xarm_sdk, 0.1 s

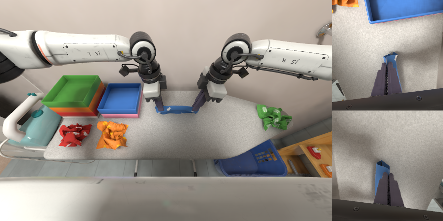R 437 -130 948, 0 19 -98, -100 0 0, 3. L 438 24 948, 0 -14 -99, 100 0 0, 3. Base. Head 0 55. Camera 142 0 1345, 57 0 -82, 0 -100 0
right.set_servo_cartesian([436.6, -129.5, 948.0, 179.9, 11.2, -90.2])
right.set_gripper_position(17)
left.set_servo_cartesian([438.0, 24.1, 947.8, 180.0, 8.3, 90.1])
left.set_gripper_position(21)
base.move(0.0, 0.0, 0.0)
head.move(0.0, 54.9)

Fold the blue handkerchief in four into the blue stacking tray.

right.set_servo_cartesian([419.6, -129.6, 934.0, 179.8, 11.2, -90.1])
right.set_gripper_position(0)
left.set_servo_cartesian([421.0, 24.1, 933.8, 180.0, 8.2, 90.1])
left.set_gripper_position(39)
base.move(0.2, 0.0, 0.0)
